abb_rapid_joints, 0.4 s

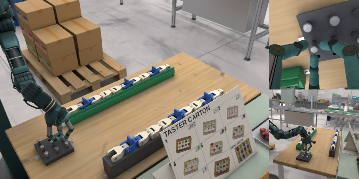R joints 96 53 66 31 -92 136, 72 -584 60, 0 0 -100, -72 69 0, 26, tips 0 -21 153, 18 11 152, -18 11 152. Torso joints 588. Base. Camera -152 -1472 921, 46 66 -59, 80 -60 -4
MoveAbsJ [96.3,52.8,66.4,30.7,-92.0,135.9], vmax, fine, tool0;
g_MoveTo 25.8;
Set_thumb [0.0,-21.4,152.9];
Set_index [18.3,10.6,152.2];
Set_middle [-18.3,10.6,152.4];
Set_torso [588.5];
Set_base [0.0,0.0,0.0];

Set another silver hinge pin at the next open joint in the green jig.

MoveAbsJ [96.3,52.4,66.2,30.7,-91.4,135.6], vmax, fine, tool0;
g_MoveTo 22.8;
Set_thumb [0.0,-17.4,151.9];
Set_index [16.3,9.6,152.2];
Set_middle [-16.3,9.5,152.4];
